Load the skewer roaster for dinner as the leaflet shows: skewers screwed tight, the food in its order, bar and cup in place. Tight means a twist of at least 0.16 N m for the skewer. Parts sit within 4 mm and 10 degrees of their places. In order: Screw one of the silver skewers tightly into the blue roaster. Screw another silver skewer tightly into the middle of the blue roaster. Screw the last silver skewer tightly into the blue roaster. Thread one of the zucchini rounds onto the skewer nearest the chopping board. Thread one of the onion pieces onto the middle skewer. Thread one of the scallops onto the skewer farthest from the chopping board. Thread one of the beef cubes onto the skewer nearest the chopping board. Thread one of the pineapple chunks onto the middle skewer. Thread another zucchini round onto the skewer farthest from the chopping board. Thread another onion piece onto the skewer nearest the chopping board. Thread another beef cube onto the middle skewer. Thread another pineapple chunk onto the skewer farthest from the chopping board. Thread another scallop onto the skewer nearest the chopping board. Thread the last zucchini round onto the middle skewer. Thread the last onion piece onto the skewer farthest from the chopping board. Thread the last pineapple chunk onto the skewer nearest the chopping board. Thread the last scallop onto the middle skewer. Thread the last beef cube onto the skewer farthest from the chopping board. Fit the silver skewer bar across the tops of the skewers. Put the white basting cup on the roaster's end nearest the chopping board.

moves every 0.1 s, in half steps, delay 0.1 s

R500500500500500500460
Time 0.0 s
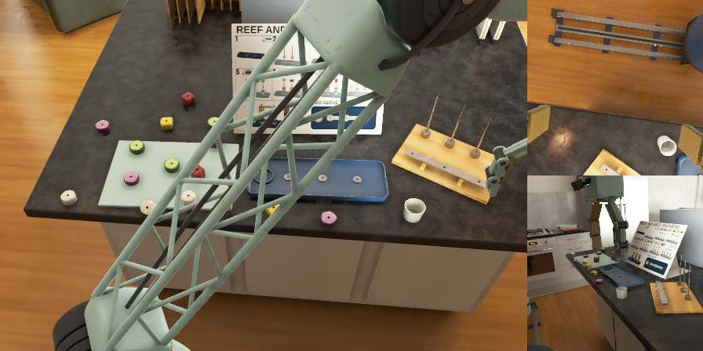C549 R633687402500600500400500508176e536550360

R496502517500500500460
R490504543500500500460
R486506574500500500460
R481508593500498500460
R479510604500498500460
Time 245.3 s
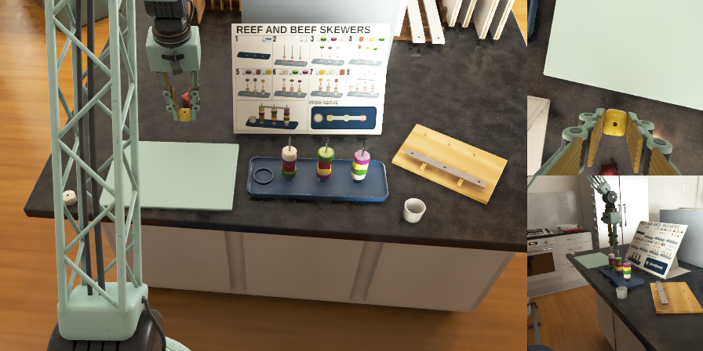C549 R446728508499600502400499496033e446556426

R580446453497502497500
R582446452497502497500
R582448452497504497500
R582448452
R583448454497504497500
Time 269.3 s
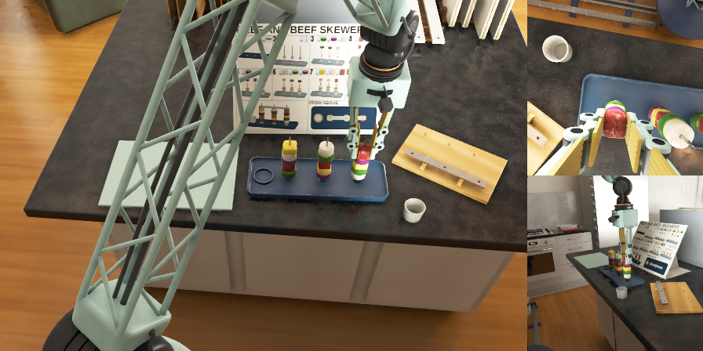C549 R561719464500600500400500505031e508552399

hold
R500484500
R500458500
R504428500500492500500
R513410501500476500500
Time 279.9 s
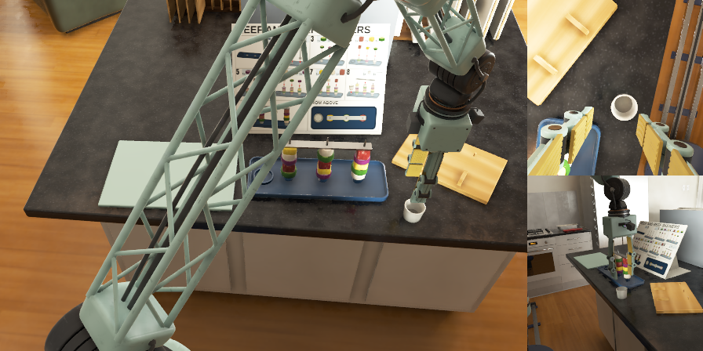C549 R589723440499600501497501400068e526555387

R508516488
hold
hold
hold
R500518500
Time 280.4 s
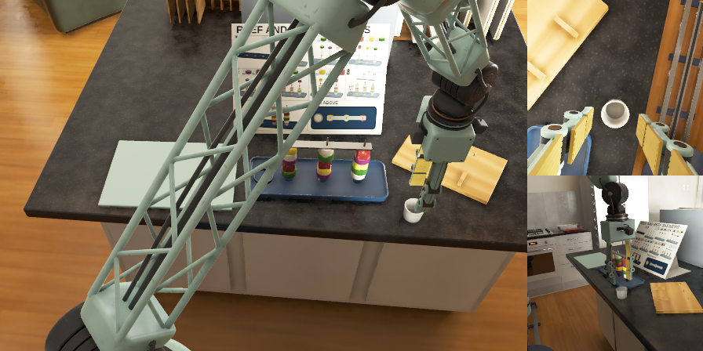C549 R592727436500600500497500400068e528556386

R500538500
R500556500
R500560500
R499552498
R500538500
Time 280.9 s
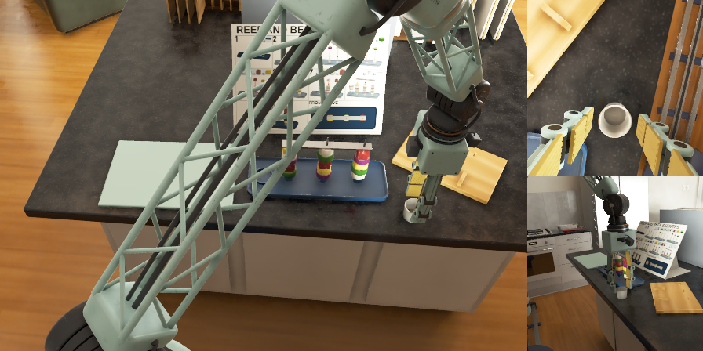C549 R592737436500600500497500400068e533562390

R497518499
hold
R500500500
hold
R500500500500500500476
hold
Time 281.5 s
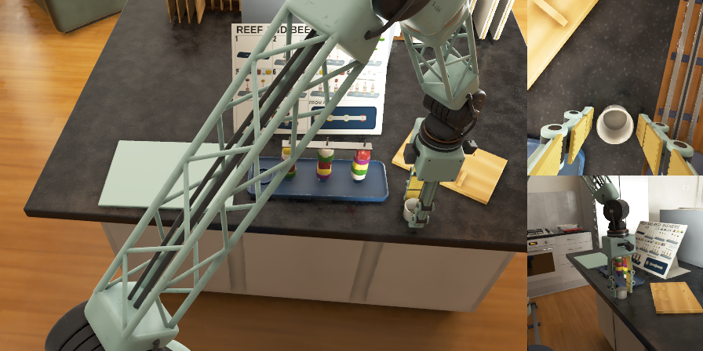C549 R592742436500600500497500400068e535564392

hold
hold
hold
hold
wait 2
R496474500
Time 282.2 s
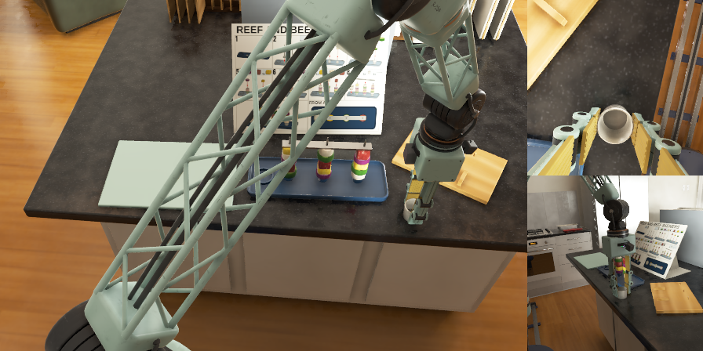C549 R592742436500600500497500400048e535564392

R483448501
R450436500
R420446501
R402450500
R400450501
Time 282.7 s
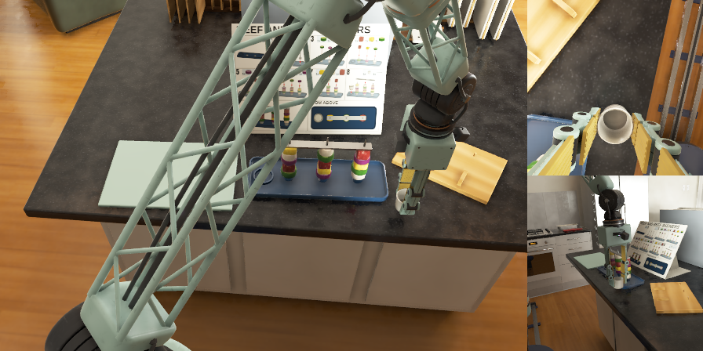C549 R585733436501600501497501400048e525555388

R403452502
R403452502
R401450503
R403450507
R404450515
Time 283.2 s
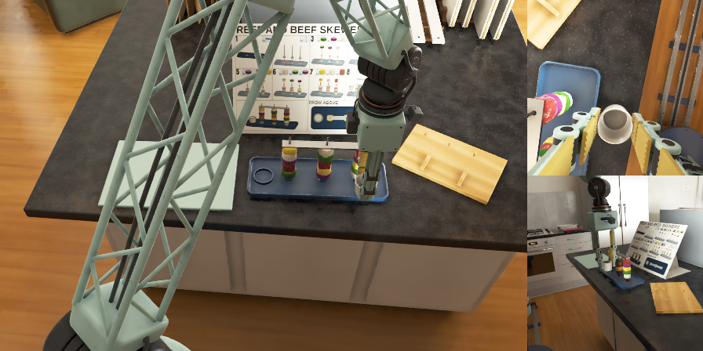C549 R556718437503600501497501400048e504541383

R407450522
R409450532
R411450542
R415450551500502504500
R418450557
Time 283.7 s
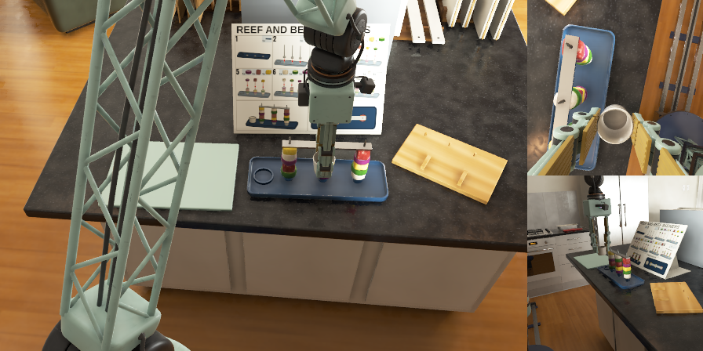C549 R532705444502600500497500400048e485533378

R420452558
R420454558
R419462560
R418482559
R434528550
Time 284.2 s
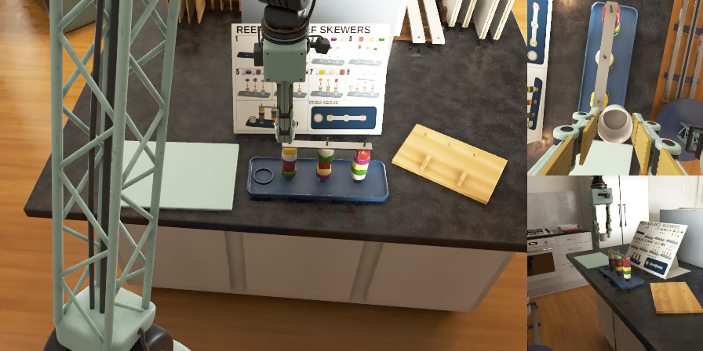C549 R510692459502600499496500400048e472530379

R454572535
R478600520
R492608508
R500610500503502503500
R502608499
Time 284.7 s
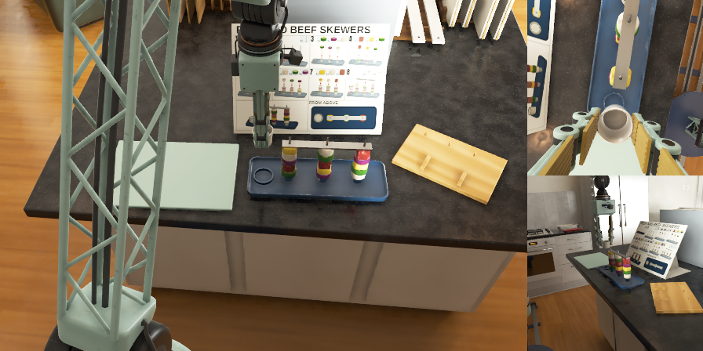C549 R499710467501600499496499400048e472537394

R503592501
R502566499
R502534499
R502512499
hold
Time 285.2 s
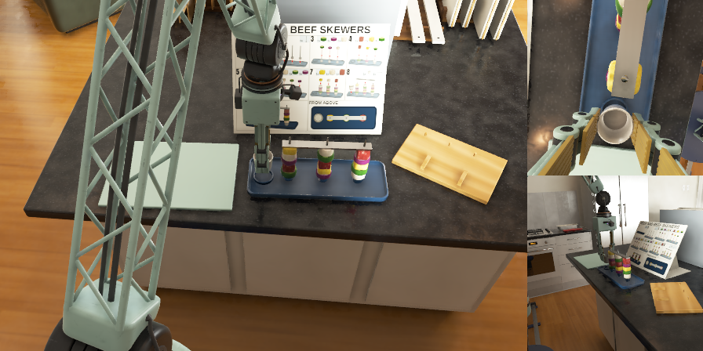C549 R500731467500600500495500400048e478546408

hold
R500522500
R498540501
R498544501
R499530498
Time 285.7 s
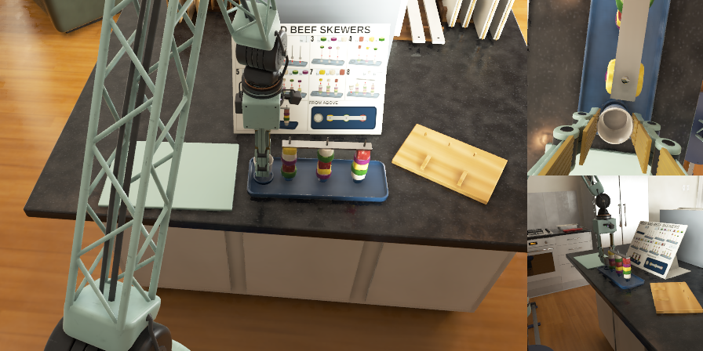C549 R500735467500600500495500400048e479548411

R499522498
R501518502
R500510500
hold
hold
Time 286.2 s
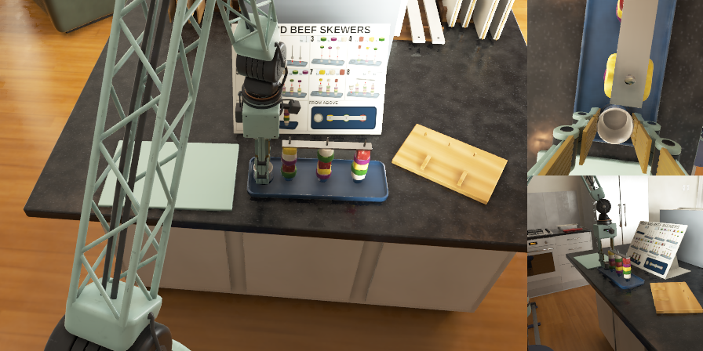C549 R500741466500600500495500400048e480552415

R500502500500500500517
hold
hold
hold
hold
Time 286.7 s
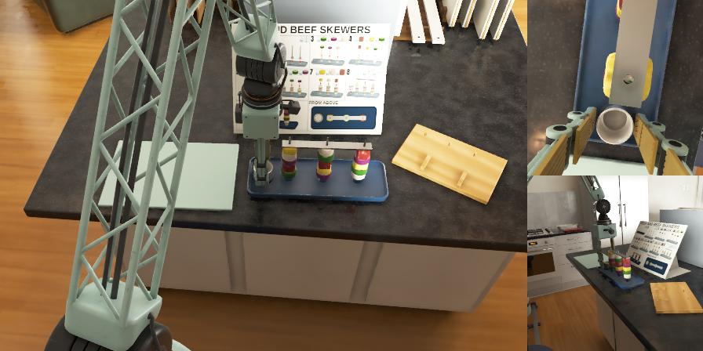C549 R500741466500600500495500400065e480552415

hold
R500484500
R499456498
R496426486
R489410468
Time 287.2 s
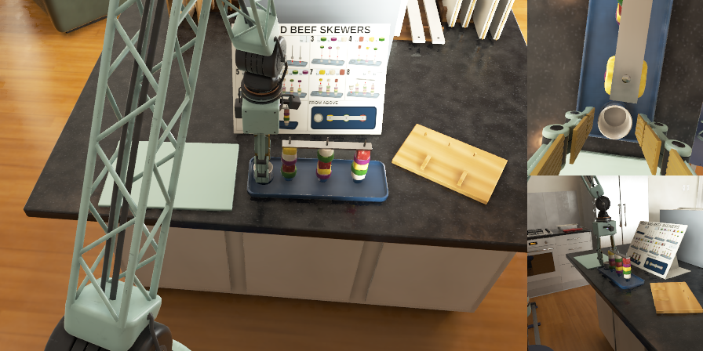C549 R499735466500600500495500400065e479549412

R483404455
R481400451
R481402451
R481402450
R482410453
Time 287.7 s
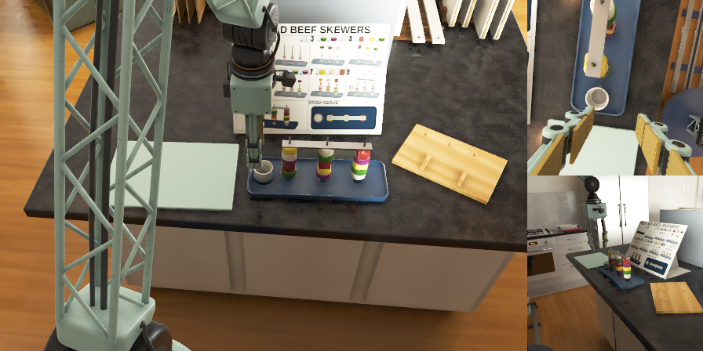C549 R496711456501600502495502400065e470533387

R486428462
R492456477
R498482490
hold
R500502500
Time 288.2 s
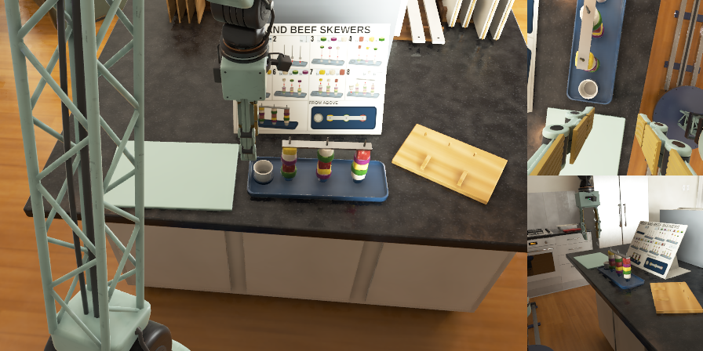C549 R493695448501600501495501400065e463526370

hold
hold
hold
hold
hold
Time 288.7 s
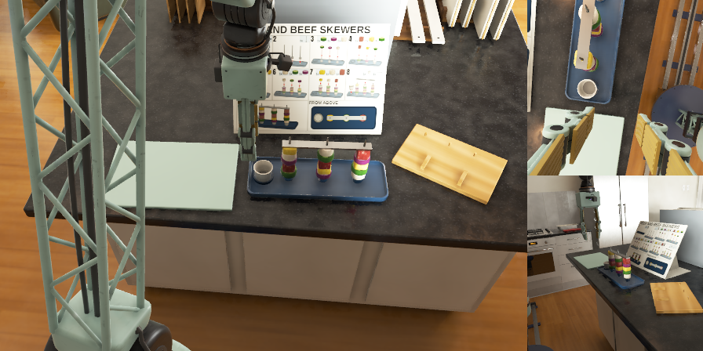C549 R493695448500600500495500400065e464526371

hold
hold
hold
hold
hold
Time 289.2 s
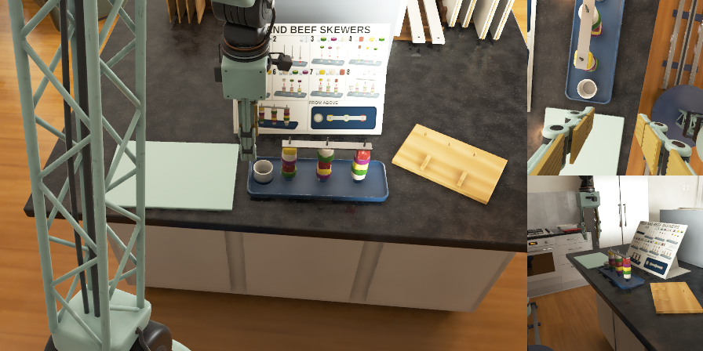C549 R493695448500600500495500400065e464526371

done
